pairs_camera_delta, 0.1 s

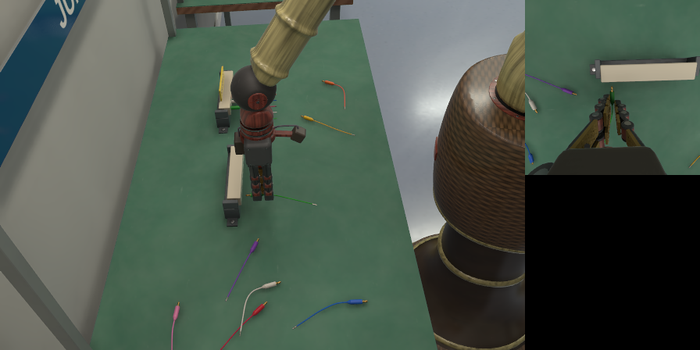R 1 34 1092, 6 68 73, 0 -73 68, 8. Base. Camera 879, -7 -68 -73

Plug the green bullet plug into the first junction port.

position x=-4 y=+1 z=+1 grip=-7 | base forward=+0 left=+0 turn_left=+0.0
